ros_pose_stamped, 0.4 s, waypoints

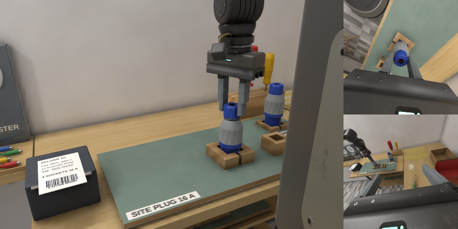R 319 -504 381, 82 47 -34, 49 -87 -1, 110. L 586 94 141, 0 0 -100, 72 70 0, 36. Camera 21 225 355, 93 0 -37, -1 -100 -3
right_pose: {position: {x: 0.3194, y: -0.5035, z: 0.3815}, orientation: {x: -0.792, y: -0.205, z: -0.555, w: 0.151}}
right_gripper: {position: 0.1100}
left_pose: {position: {x: 0.5856, y: 0.0937, z: 0.1408}, orientation: {x: 0.390, y: 0.921, z: 0.000, w: 0.001}}
left_gripper: {position: 0.0361}

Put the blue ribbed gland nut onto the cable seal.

right_pose: {position: {x: 0.3199, y: -0.5035, z: 0.3815}, orientation: {x: -0.792, y: -0.205, z: -0.555, w: 0.151}}
left_pose: {position: {x: 0.5857, y: 0.0935, z: 0.1386}, orientation: {x: 0.777, y: 0.630, z: 0.000, w: 0.001}}
left_gripper: {position: 0.0282}
